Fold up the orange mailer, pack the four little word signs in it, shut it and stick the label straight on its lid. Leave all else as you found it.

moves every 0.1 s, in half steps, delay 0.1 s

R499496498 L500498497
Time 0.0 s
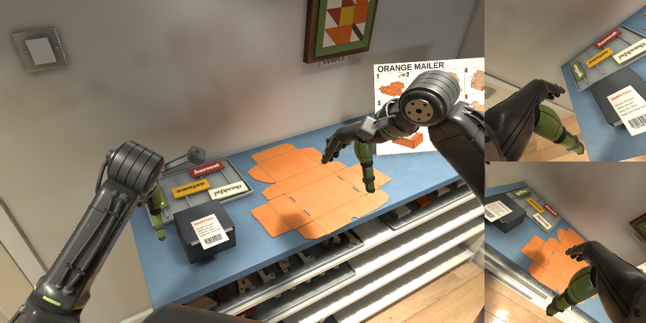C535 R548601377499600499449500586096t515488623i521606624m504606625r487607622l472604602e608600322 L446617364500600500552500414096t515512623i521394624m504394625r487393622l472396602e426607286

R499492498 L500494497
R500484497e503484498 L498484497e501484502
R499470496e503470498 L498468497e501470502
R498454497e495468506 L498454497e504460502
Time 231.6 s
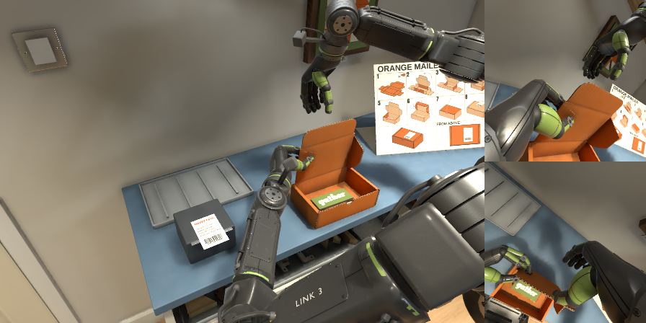C535 R543594433517593466459538583058t515510624i521583625m504583625r488584621l473585609e620559420 L535619419581524554548526417001t516466623i521449626m507451624r488452620l473451610e497615299

R504500499
R507510500500504500500
R508522501500508500500
R505528504500508500500
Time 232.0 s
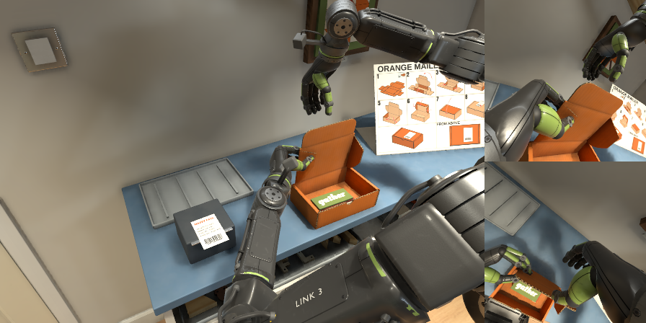C535 R544596434516593466462538584058t515510624i521583625m504583625r488584621l473585609e621561421 L535619419581523554548526416001t516466623i521449626m507451624r488452620l473451610e497615299

R502528503
R501528502 Lm498511494r500502499
R504526495
R511518480
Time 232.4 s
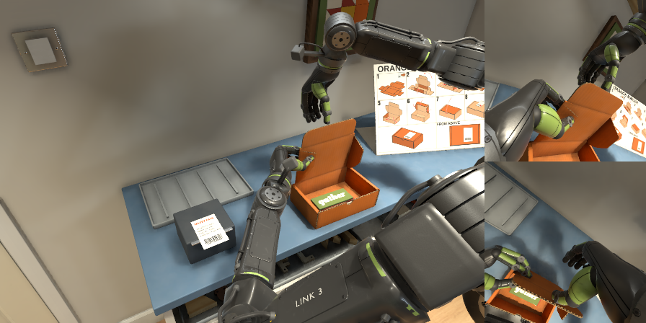C535 R544603434515593465463538585058t515510624i521583625m504583625r488584621l473585609e621565421 L535619419581523554548526416001t516466623i521449626m504451624r488452620l473451610e497615299

R517508466 Lt503473489m501509495r500503499
R520502462503500500500
R520504462504500502500e521496509
R519506465504500502500e524488510 Lm500509494r501505498l501502499
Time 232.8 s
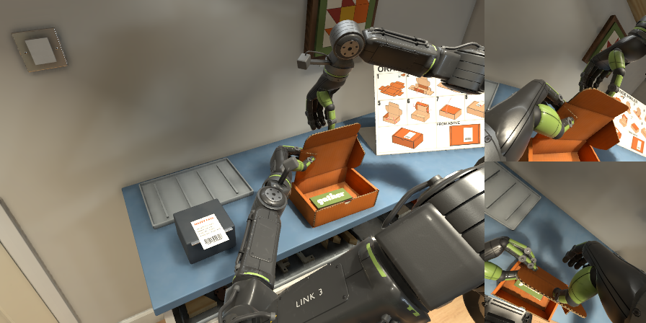C535 R547604427514593467463536586052t515515624i521583625m504583625r488584621l473585609e626566423 L536619419581524554548526416002t515468623i521452625m505451625r487451621l472450610e497616299

R517508466507498503500t500494500e520496508
R516514467510498503500t500491500e516504506 Lt505469487i498518490
R513516474510500503500t500489501 Li498517491m501507496
R508510484t500487501
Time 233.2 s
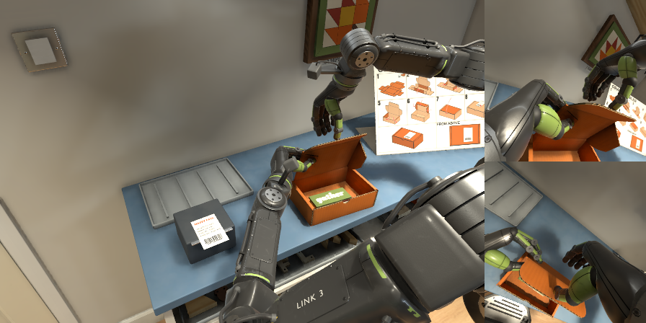C535 R549606421512596473462529588051t516517624i521583625m504583625r488584621l473585609e629566424 L536619418581524553547526416002t514470624i521454624m504452624r487451621l472449610e497616299

Rt500486501 L498496504500496500500
R504502495t500488500 L498496504
hold
hold
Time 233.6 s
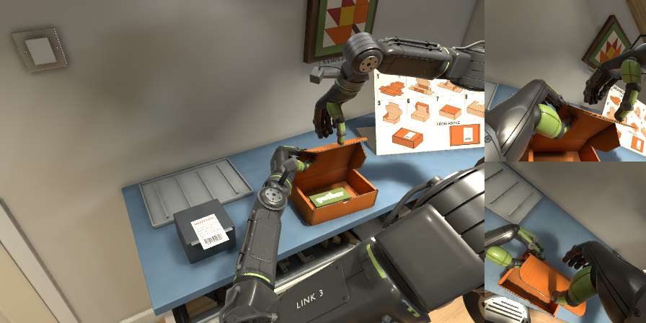C535 R550607420512596474462529588061t515507625i521583625m504583625r488584621l473585609e630566424 L536619419581524554548527416002t514469624i521453624m505452624r488451621l472450610e497616299

Li498517491r501506497l502504498
R503506498497502500500t500497499
R503518498493508497500t500498499
R505526497490512497500t500499500
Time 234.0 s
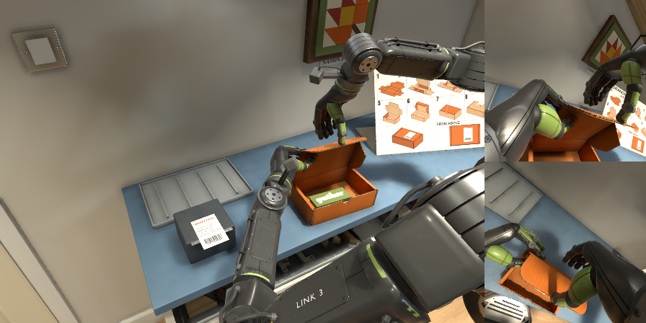C535 R550608420512595471464532588062t515506624i521583625m504583625r488584621l473585609e629567424 L536619419581524554548527416002t514469624i520453624m505452624r487451621l472450609e497616299

R505526497t500501500
R504522495t501502501 Lt506469487r502507496l502503499
R504520495t501503500
R503522498t501504501
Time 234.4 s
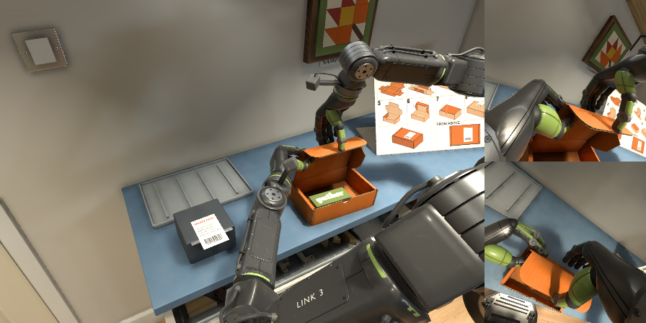C535 R550613419512594468468534588061t514507624i521583625m504583625r488584621l473585609e629570424 L536619419581524554548527416002t515469624i520453624m505452624r488452621l473450610e497616299

R503522500
R501522502t502504500
R501522504t502504500
R499520506
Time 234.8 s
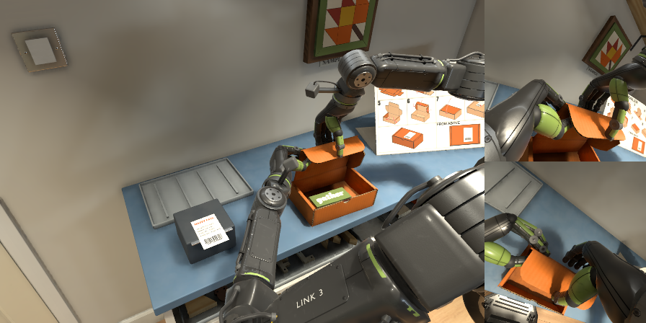C535 R550617420512594468468534588059t514509624i521583625m504583625r488584621l473585609e630572423 L535619419581524554548527417002t515469623i520452625m505452624r488452621l473451609e497616299

R499518508
R499516508t502503500
hold
R501504502t502504500
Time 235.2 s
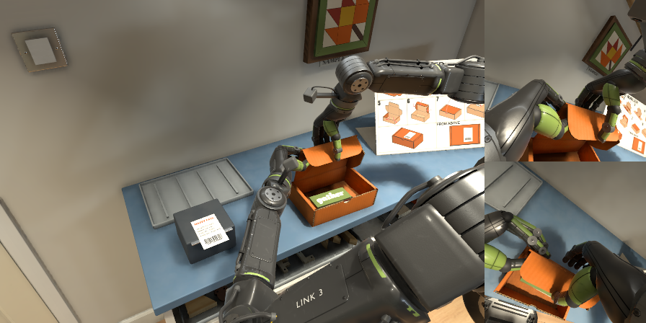C535 R550620421512594468468534588060t514508624i521583625m504583625r488584621l473585609e630574423 L535619419581524554548527417002t515469623i520452625m505452624r488452620l473451609e497616299

Rt502505501
Rt502506501
R501500502 Lt503481494i499511495m499505497r501503498l501501499
R500496500t502507500 Lt501497499i500502499m500501499r500501500l500501500
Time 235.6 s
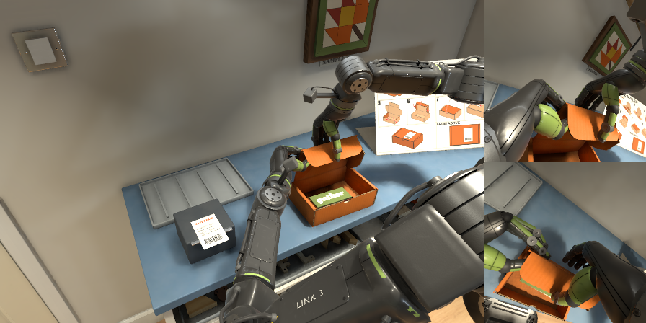C535 R550620421512594468467535588059t514508625i521583625m504583625r488584621l473585609e630574423 L535619419581523554548527417002t515469623i519452625m505452624r488452620l473451609e498616299

R500492500503498500500 Lt500502500i501498500m500498500r500498500l500498500
R500488500t503507500 Lt500504500i501496500m501496500r500496500l500497500
R498486501503498500500t503507500 Lt500507500i500490500m501488500r500486502l501491500
R498484501503498500500 Lt501512500i500482500m501481500r500484500l500479500
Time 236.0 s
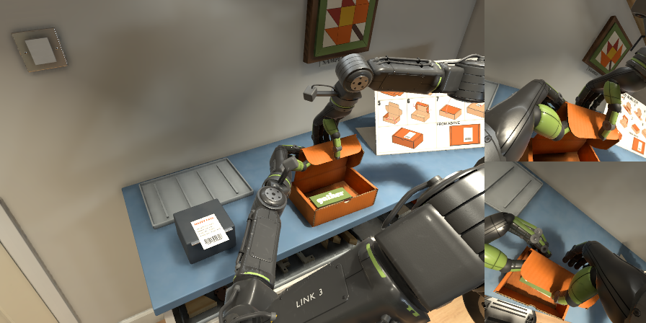C535 R549618421512594469466534588056t515512625i521583625m504583625r488584621l473585609e629573423 L535619419581523554548527417013t515473623i520445625m505446624r488446621l473447609e497616299

R500486500501498502500 L498498494t501511500i501482499m499484500r500490500l500483500
L489500488t501508501i501488500m499492501r499492500l500490500
Rt502502500 L477500482i501498500m499499501l500496500
Rt502501500 L461498476
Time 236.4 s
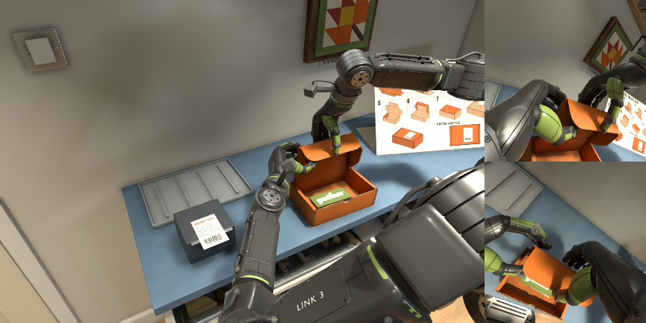C535 R549616421512594469465533588054t515514625i521583625m504583625r488584621l473585609e629572423 L533619417580524554549526417041t516485624i521429625m505431625r487432622l473430609e498616296

Rt502500500 L445496470t500497500
L433492467t499494500m499500500r500499500e503496469
Rt501499500 L426486464t499491500e494488470
L423474464e488480472
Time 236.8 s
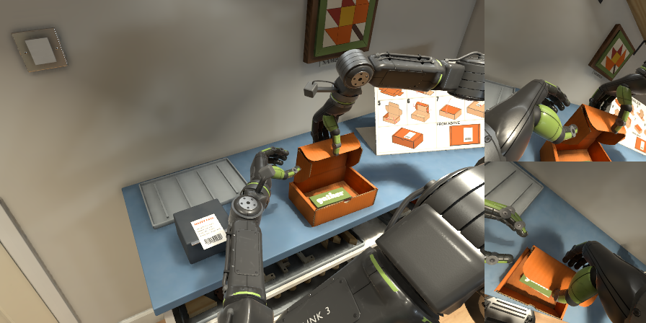C535 R549616421512594469465533588055t515512625i521583625m504583625r488584621l473585609e629572423 L518618410580524555549526417034t515480624i521431625m504431625r487431622l473429609e498615289

L437470469e488480479
Rt501500500 L466480483e493488490
Le497498500
hold
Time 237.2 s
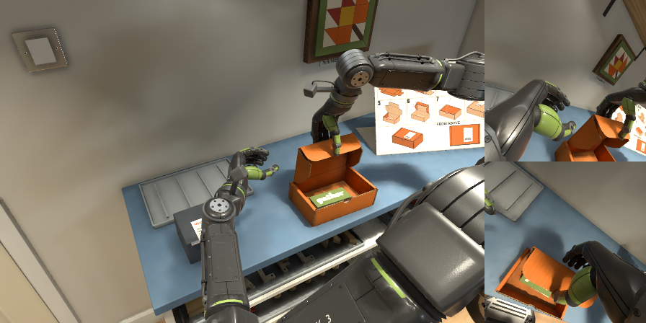C535 R549616421512594469465533588057t515511624i521583625m504583625r488584621l473585609e629572423 L509614406580524554549526417030t515476624i521431625m504431625r487431622l473429609e496612286

hold
hold
R505504489506498501500 L506496505493518515500t500504500i500496501m500495500r500496500l500496500
R511510480511498505500 L511498509484538529500t500516500i500484500m500484500r501487500l500484500
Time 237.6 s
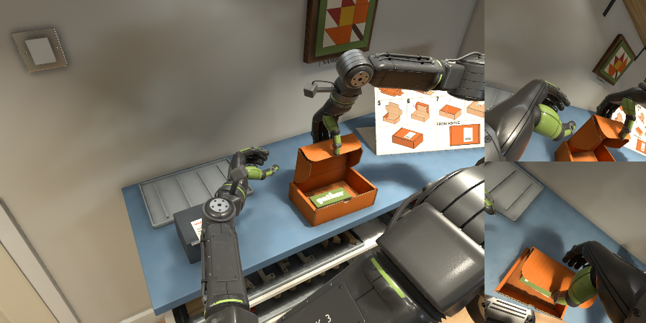C535 R549617421512595471465532588057t515510624i521583625m504583625r488584621l473585609e629572423 L510614406582528550543527414032t515476624i521430625m504430625r487430622l473428609e494611288

R511514478513498505500 L510498510481544535500i500485500m500484500r501487500l500487500
R512514479512500504500 L511500509479544537500r500489500
R511514478512500504500 L511498509479544537500l500496499
R512514479512500506500e508504501 L513498508479544537500
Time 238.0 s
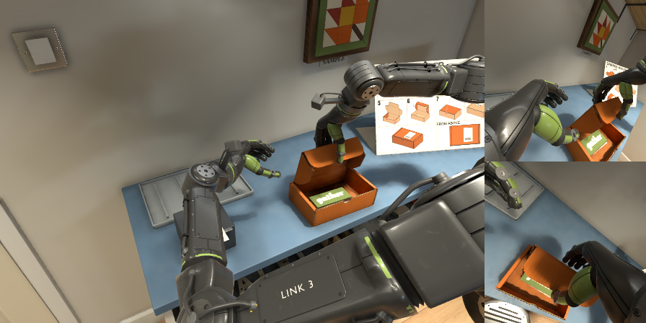C535 R551619417509597480463522590058t516510624i521584625m504583625r488584621l473585609e631574424 L512616407582555516506519402062t515491624i521415625m504414625r488415622l473414609e486601303

R512516479512500506500 L516498508479544537500l500498500
R512516479511500505500t499502499 L518498512481546535500
R512520479512500504500i501498500 L525502522491544536500
R511522480511500505500t499503500m500499500r500496500l500497500 L532504531504542537500
